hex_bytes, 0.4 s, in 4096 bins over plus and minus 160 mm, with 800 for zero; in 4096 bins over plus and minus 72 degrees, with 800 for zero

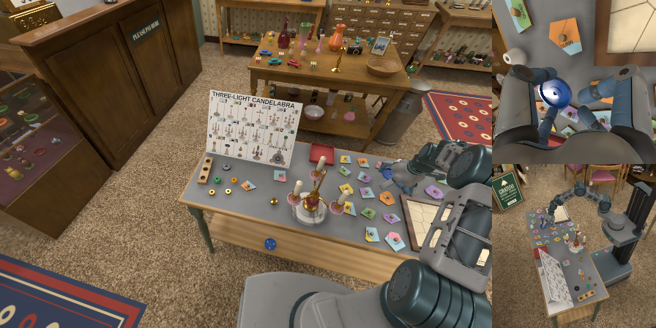R 621 740 522, 11 95 29, -89 22 -40, 55, tips 0 -53 157, 21 0 125, 0 21 124, -61 0 158. Base. Head 8 50. Camera 788, 0 77 64, 100 0 0

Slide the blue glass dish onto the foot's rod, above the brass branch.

78C96C6737F68017FCBF5800800800800800800800800800800800800800800800800800
